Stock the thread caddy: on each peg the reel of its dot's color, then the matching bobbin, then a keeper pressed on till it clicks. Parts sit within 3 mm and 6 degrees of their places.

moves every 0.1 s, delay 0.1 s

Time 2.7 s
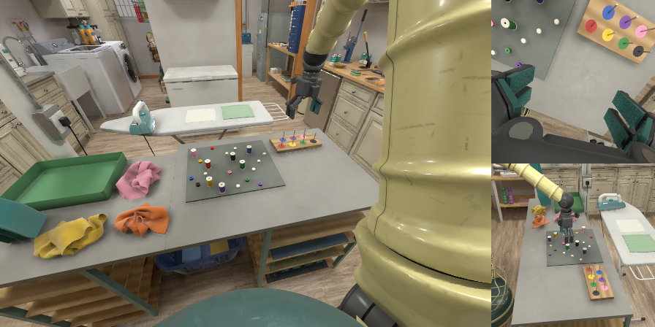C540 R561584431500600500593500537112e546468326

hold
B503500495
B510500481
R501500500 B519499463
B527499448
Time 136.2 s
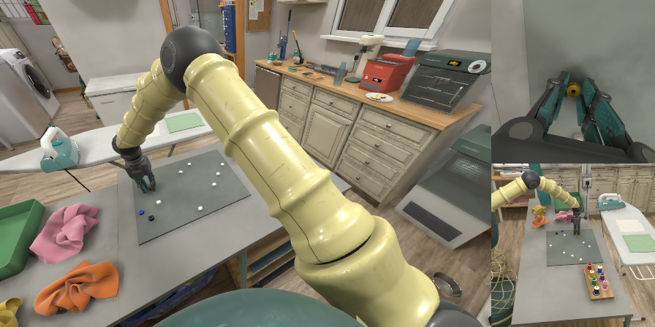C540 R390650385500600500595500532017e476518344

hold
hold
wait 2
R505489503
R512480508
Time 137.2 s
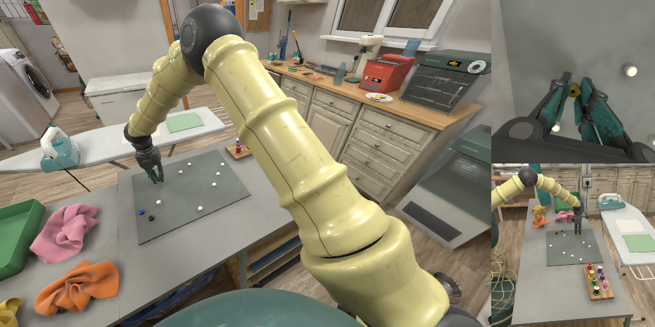C540 R405641395500600500595500532016e490510349

R546490529
R546489530
R546490530
R547491530e537495512
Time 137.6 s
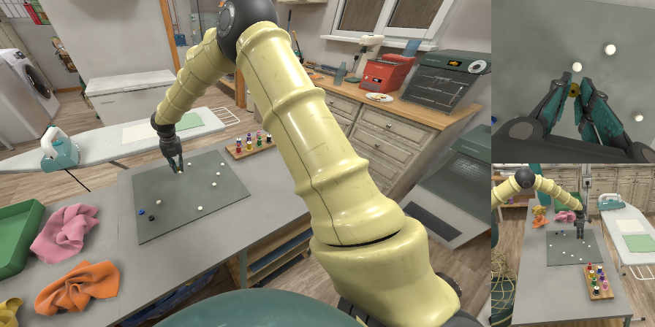C540 R425637408499600500595501532016e505506354

R547491529e538496512
R546490529e536496510
R546489530e534497509
R546490530e534499508
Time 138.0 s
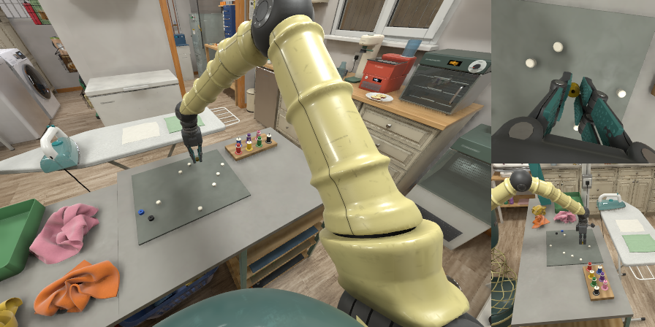C540 R445633421500600500595501532016e521504359

R546491530e534500508
R546491529
R547490529
R546490529
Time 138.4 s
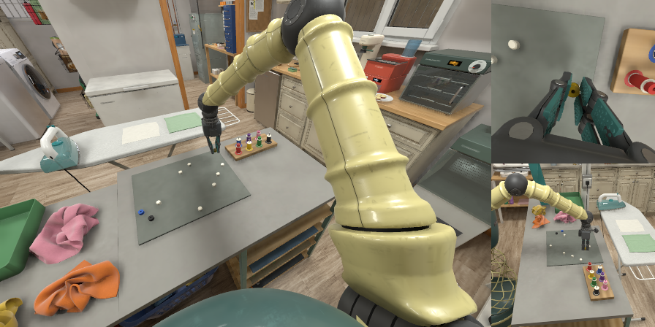C540 R466629434500600500595501532016e536504362

R545490530e531505506
R546491530e531506506
R546491530e529506505
R546490529e527507504
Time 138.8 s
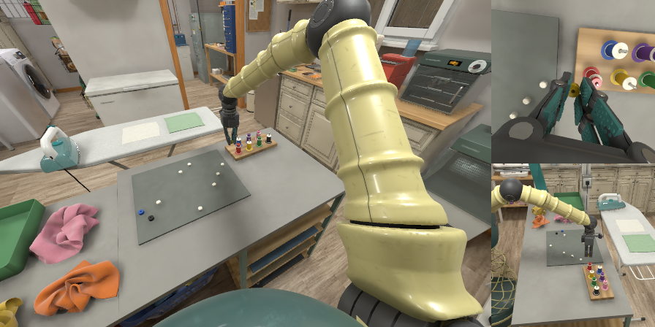C540 R485625447499600500595501532016e549507364

R544490528e525508504
R539491525e521507504
R529494518e514505503
R518497511e508504502
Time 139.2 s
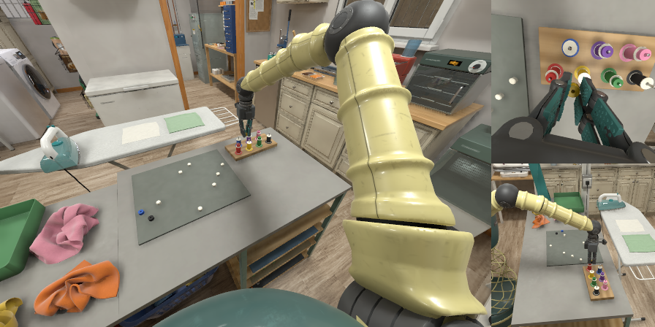C540 R502621458499600500595501532016e558510366

R508498505
R503498502
R501499501
hold
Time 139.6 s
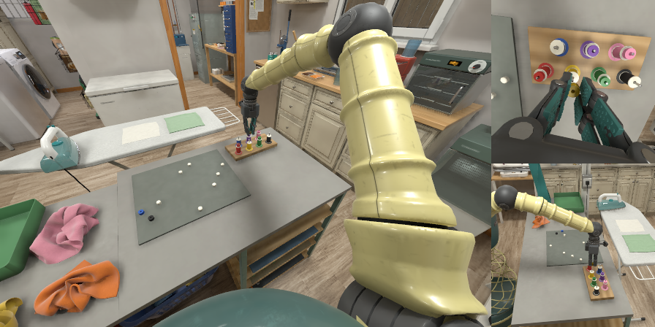C540 R505621460500600500595500532016e560510366

hold
hold
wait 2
R499509498
R499517497
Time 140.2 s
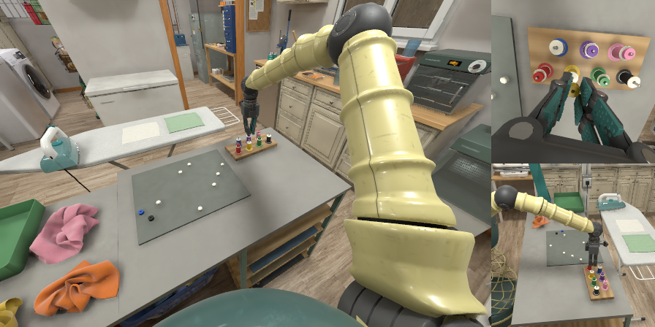C540 R504622460500600500595500532016e559511366

R499520498
R500517499
R500513499
R500510499
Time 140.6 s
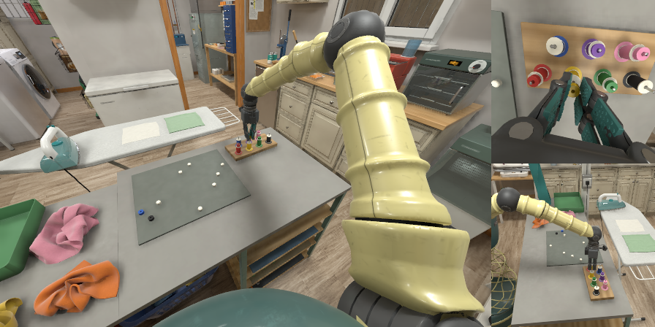C540 R504630459500600500595500532016e558514368

R499510500
R500513500
R500509500
R500504499
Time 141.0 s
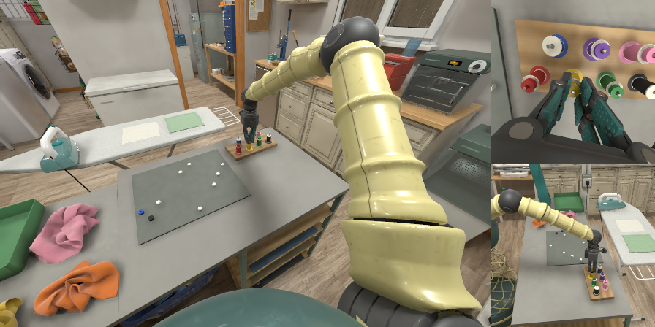C540 R504634459500600500595500532016e558516369

R500501499
hold
hold
R500500500500500500517
hold
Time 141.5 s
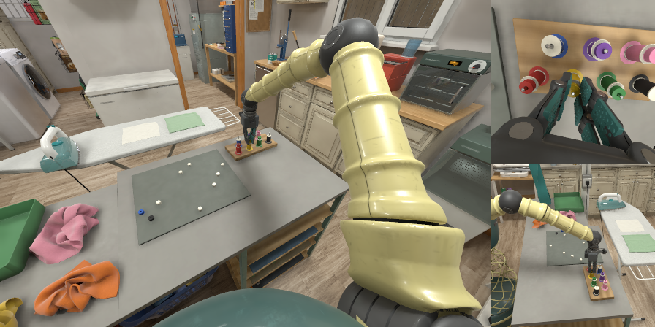C540 R504635459500600500595500532016e557516369

hold
hold
hold
hold
R500487499e504495497
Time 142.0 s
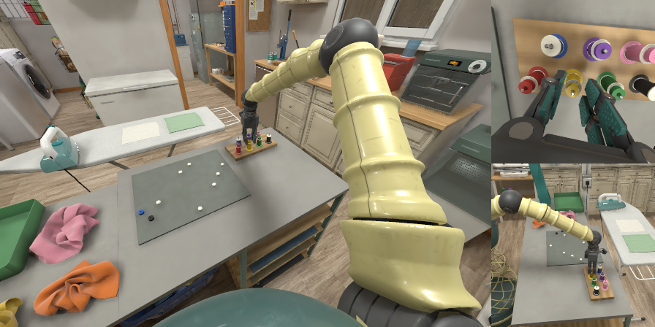C540 R505635459500600500595500532033e558516369

R498474498e505489493
R492464491e502480488
R484463481e498475485
R474476470e493474485
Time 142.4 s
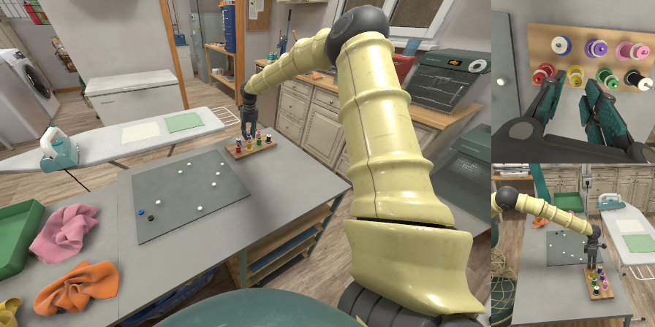C540 R501622455499600500595500532033e559508364

R467493462e487479487
R464505459e482483489
R464508460e481485490
R463508459e479486491
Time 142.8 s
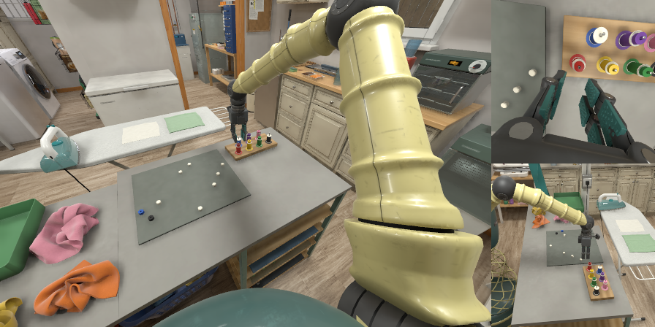C540 R487622439500600500595500532033e552500359

R463507458e478487490
R465508459e477489490
R465509459e476490490
R464508459e474491490
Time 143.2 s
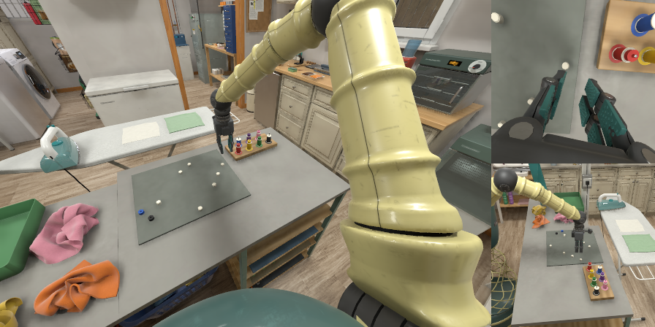C540 R472625421500600500595500532033e541494355

R464508459e473492490
R465508460e472492490
R465509460e471493489
R464509459e470494488
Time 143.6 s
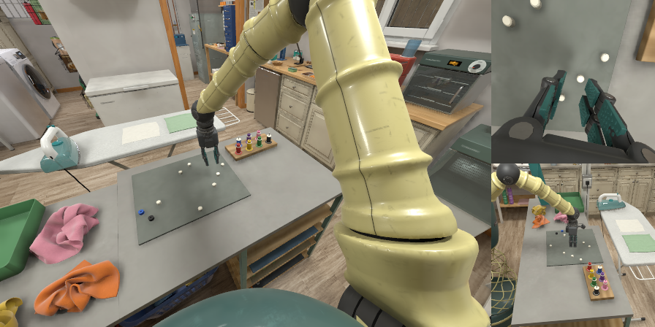C540 R456629403500600500595500532033e529491350

R463508458e469495487
R464507459e469496486
R464508458e468497485
R465509459e467498485
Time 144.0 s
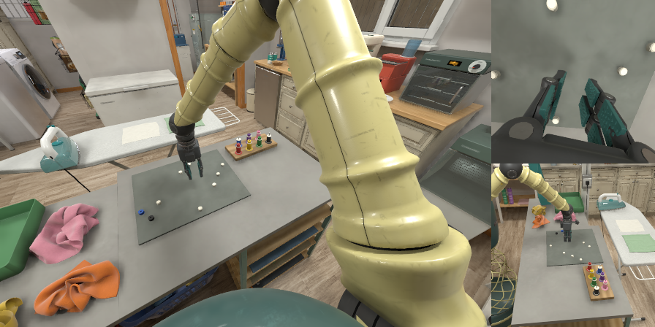C540 R441633385500600500595500532033e514489343

R465509459e467499485
R464509459e467500484
R464508459e467502482
R465508460e468502482
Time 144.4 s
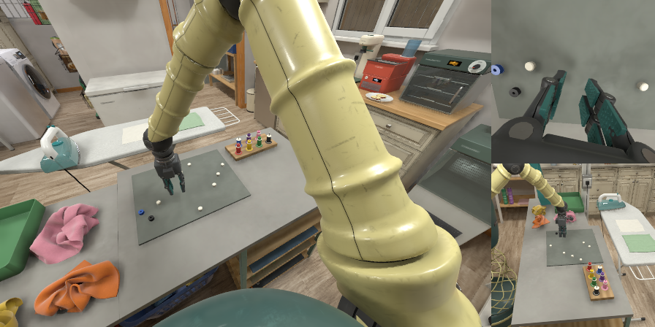C540 R426637368500600500595500532033e499489335

R465508459e468503481
R467508462e470504482
R470507465
R478505475
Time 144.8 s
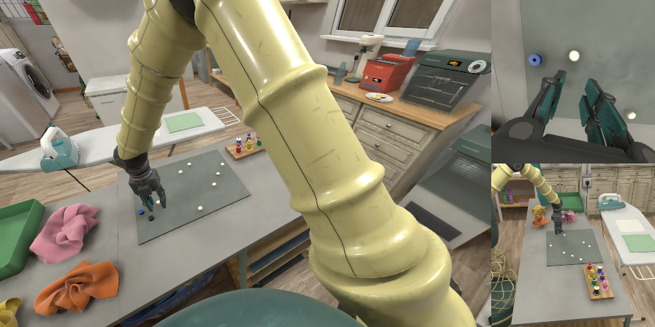C540 R412640351500600500595499532033e486490327

R487503485
R494501493
R497501496
R498500498
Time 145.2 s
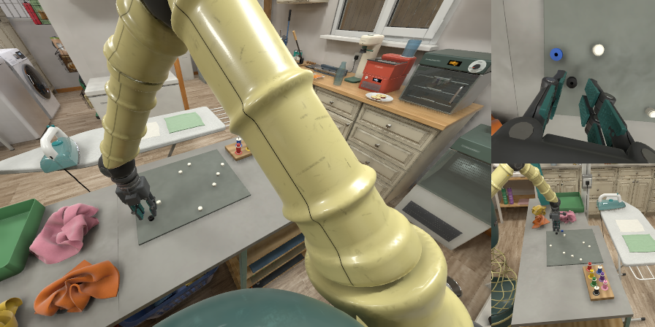C540 R408641347500600500595500532033e482491324

hold
hold
hold
R501510500
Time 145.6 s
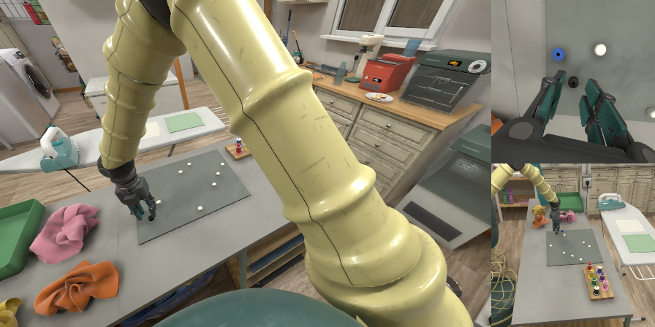C540 R408641347500600500595500532033e482491324

R501520499
R500521499
R500515500
R500508501
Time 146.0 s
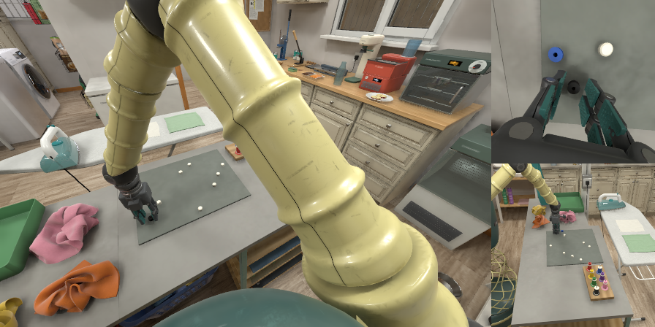C540 R408649346500600500595500532033e478495325

R500505500
hold
hold
hold
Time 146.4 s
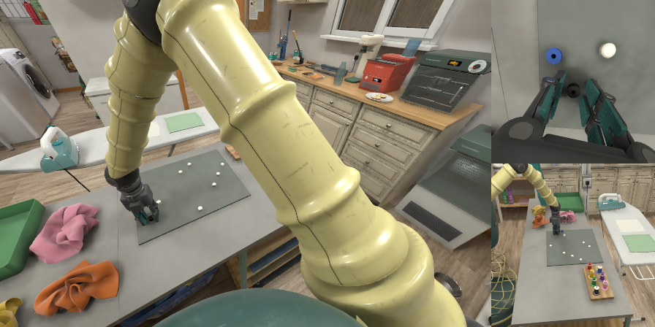C540 R408650347500600500595500532033e477496326

R501500500500500500467
hold
hold
hold
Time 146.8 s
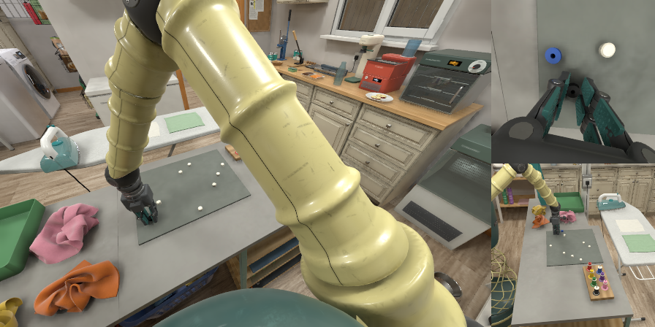C540 R408650347500600500595500532016e477496326

hold
hold
R504490504
R510481510
R521479521e529488513
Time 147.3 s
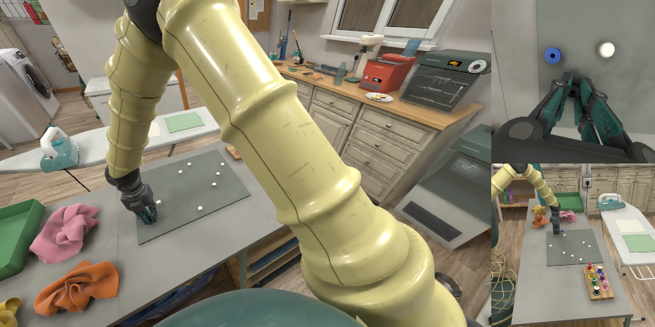C540 R409647348500600500595500532015e481493326

R532484532
R537489539
R539492540
R539493539
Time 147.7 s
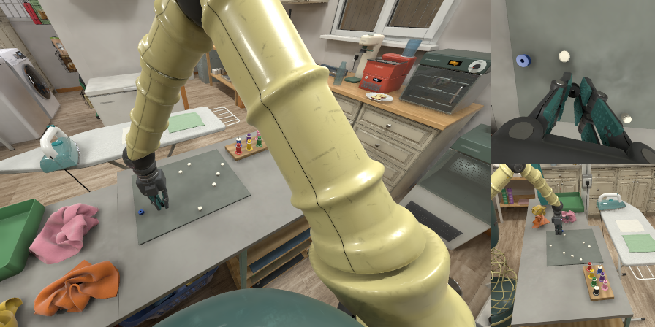C540 R422641362500600500595501532015e496490335

R538493539e535498519
R537493539e536500519
R538493540
R539493539
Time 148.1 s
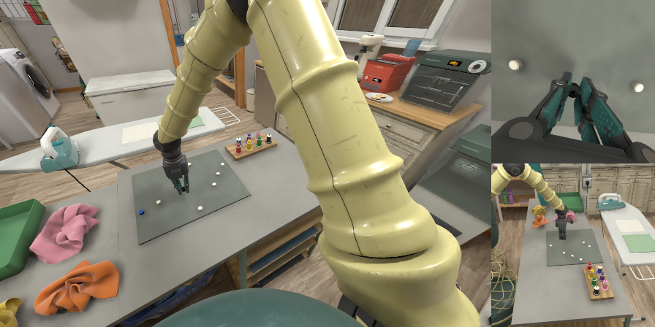C540 R439638378500600499595501532015e512490343

R538492539
R538492539
R538493539e535504514
R538493539e535506514
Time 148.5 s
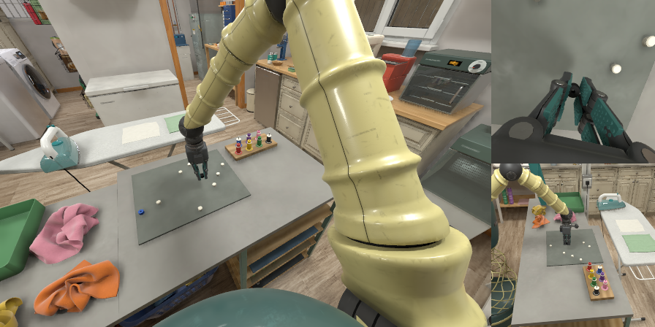C540 R455635396500600499595501532015e527491349

R538493539e533506512
R538493539e532507511
R538493538
R539493539
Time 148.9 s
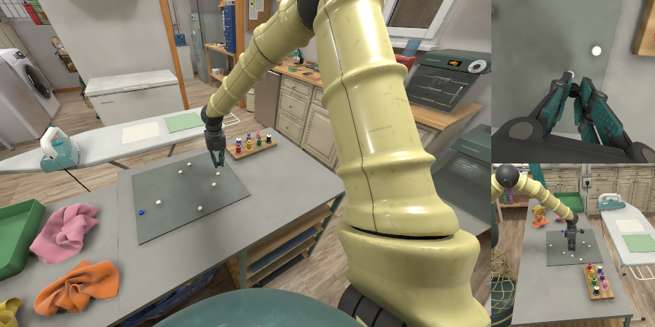C540 R472632413499600500595501532015e542494355

R539493540
R538492539e528511509
R537492538e527512509
R538493539e525513509
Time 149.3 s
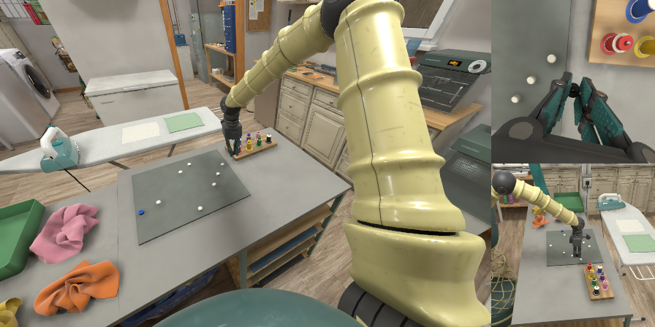C540 R488629430499600499595501532015e554499359

R539493539e523514508
R538493539e521515508
R538492539e519516508
R538492539e517516509
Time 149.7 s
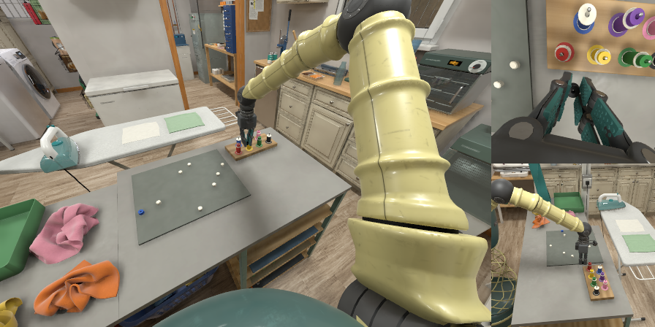C540 R505626447499600499595501532015e564506362

R538493538e515517509
R537493538e513519510
R537493538
R536493537
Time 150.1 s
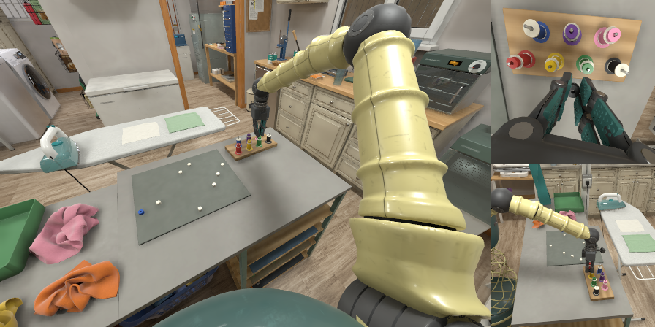C540 R521623464499600499595501532015e570514367

R532494533
R522495523
R514497514
R507498507
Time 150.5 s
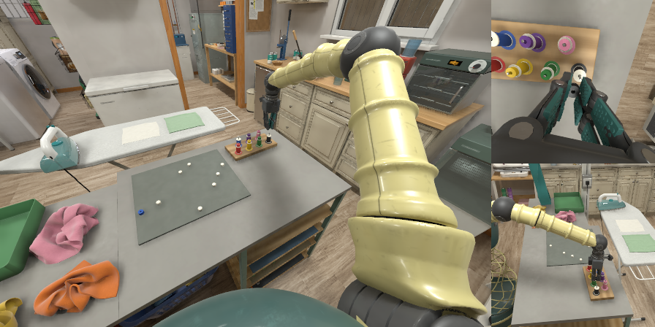C540 R533621476499600499595501532015e571521370

R503499503
R500499501
hold
hold
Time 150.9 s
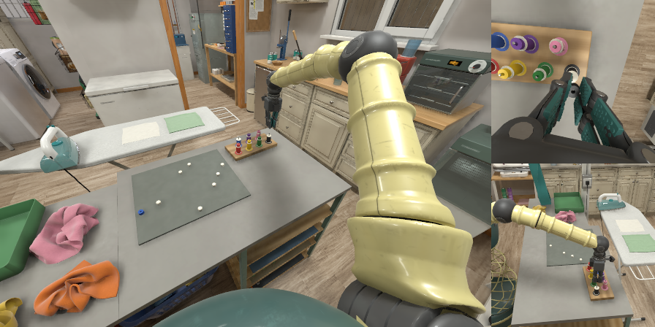C540 R535621478500600500595500532015e571521370

hold
hold
hold
R499499499
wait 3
R499508499
R498517499
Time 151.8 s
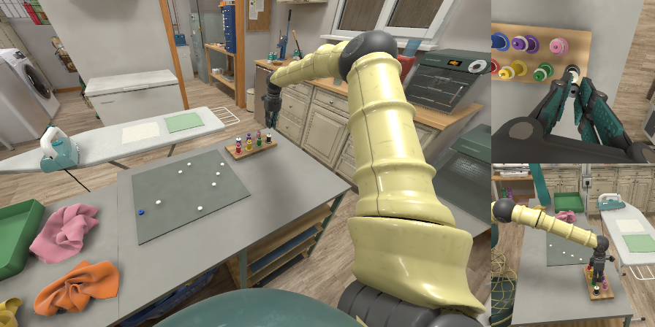C540 R534622478500600500595500532015e571522371

R498521499
R499519499e501509504
R500514499e502508503
R500509499e501505502
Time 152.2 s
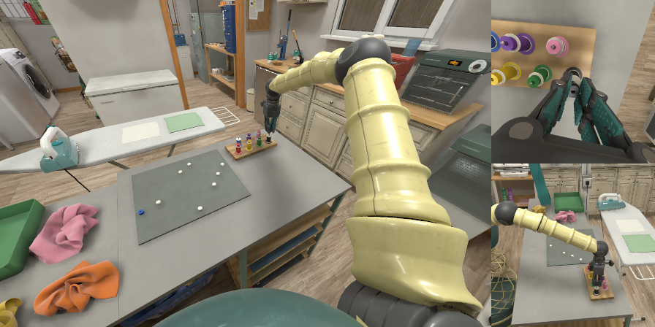C540 R534630477500600500595500532015e570525372

R499509500e500505502
R499511500e499506503
R500509500e499504502
R500506499e500502501
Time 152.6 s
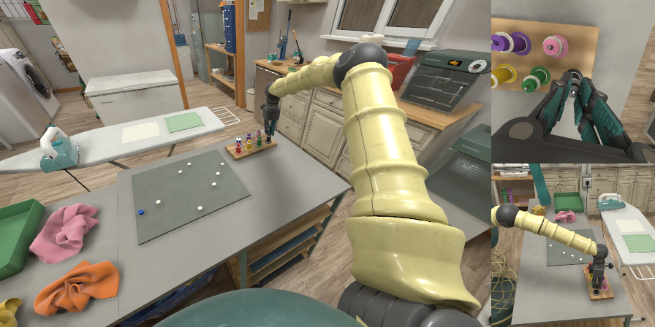C540 R534634477500600500595500532015e570527373

Re500501501
hold
hold
R499499500500500500518
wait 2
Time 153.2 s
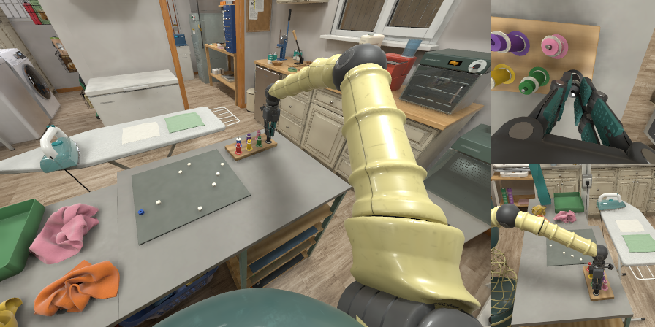C540 R534635477500600500595500532015e570528373

hold
hold
hold
hold
hold
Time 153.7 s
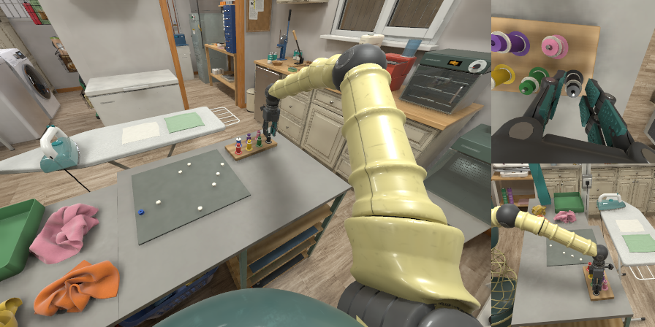C540 R534635477500600500595500532034e570528373

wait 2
R500487499
R499474498
R491463491
R481462483
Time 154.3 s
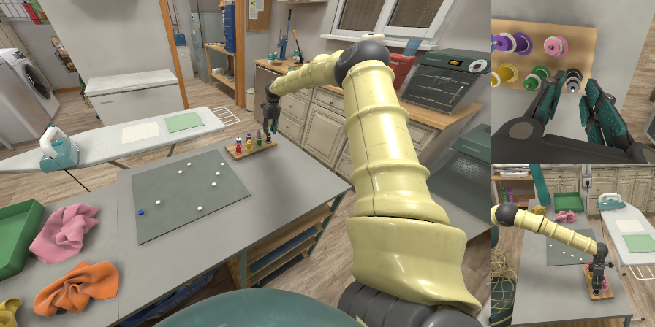C540 R534628477499600500595500532034e570522371

R470475474e496473487
R462492467e493477489
R458503464e488479490
R458505464e485481491
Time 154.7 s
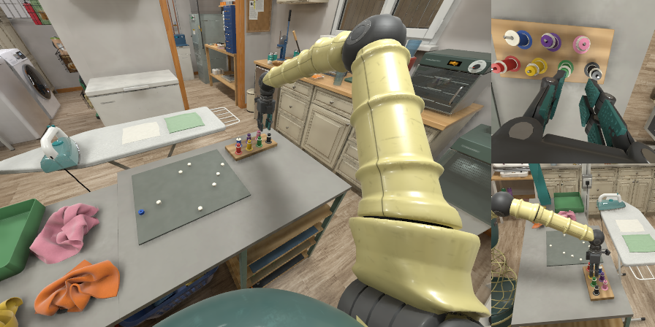C540 R520620465500600500595500532034e567511365

R458506463e484483492
R458506463e482484492
R458507463e480485492
R459506464e479487492
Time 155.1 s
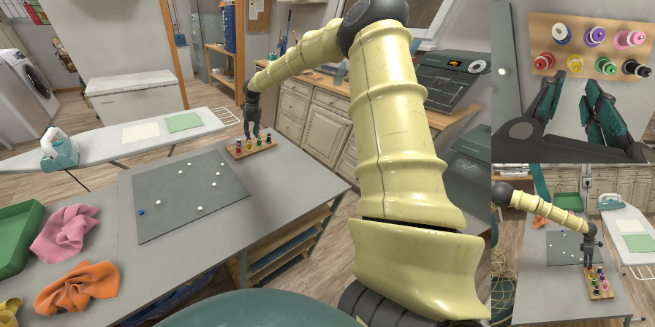C540 R502623449500600500595500532034e559504362

R458506463e477488493
R459506463e476489493
R458506463e474489493
R458507463e473491493
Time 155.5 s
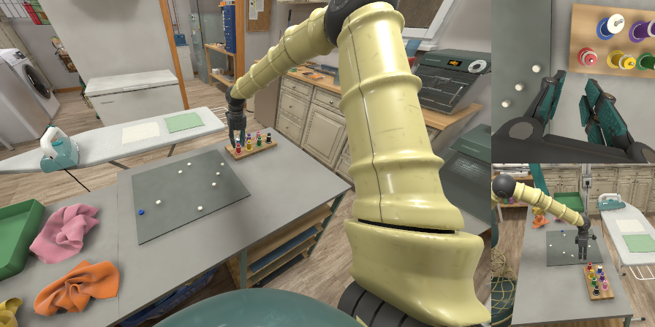C540 R485625433500600500595500532034e548498358

R458506463e472492492
R459506464e471493491
R459506464e470493491
R458507463e469494491
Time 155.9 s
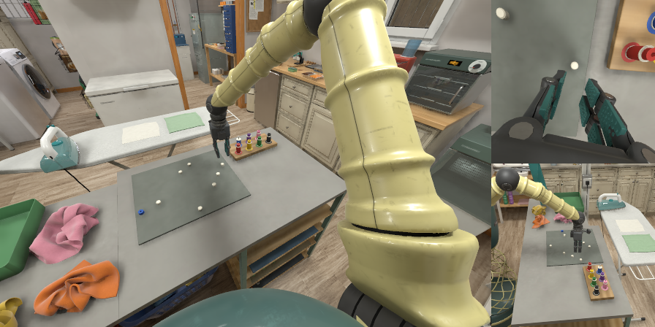C540 R467628418500600500595500532034e535494354

R458507463e467495490
R458506463e467496489
R458505464e467497489
R459506463e467498488
